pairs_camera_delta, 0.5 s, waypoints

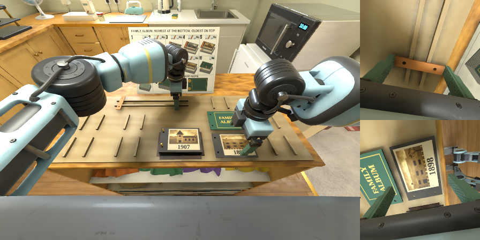R 197 55 404, 2 62 78, 1 78 -62, 106. L -16 -98 591, 0 61 79, -1 -79 61, 96. Base. Head 0 52. Camera 435, 0 -62 -79

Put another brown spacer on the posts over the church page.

L: position x=-10 y=+11 z=-63 grip=-6 | base forward=+0 left=+0 turn_left=+0.0 | head pan=-0.1 tilt=-0.1
